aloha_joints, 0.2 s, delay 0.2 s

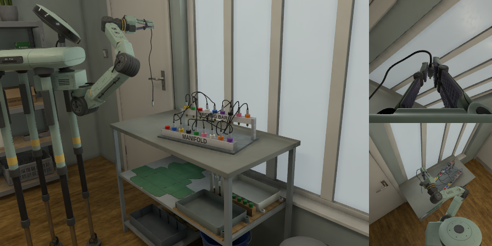R joints 31 120 -30 115 -119 94 7, 586 240 1388, 91 42 -4, 27 -51 82, 11. Torso joints 575. Base. Camera 706 -1586 1313, 3 96 -27, 100 -4 -4
[0.541, 2.090, -0.522, 2.000, -2.079, 1.633, 0.116, 0.09, 0.575, 0.000, 0.000, 0.000]

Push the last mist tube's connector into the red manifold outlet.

[0.541, 2.091, -0.522, 2.000, -2.079, 1.633, 0.116, 0.00, 0.575, 0.000, 0.000, 0.000]
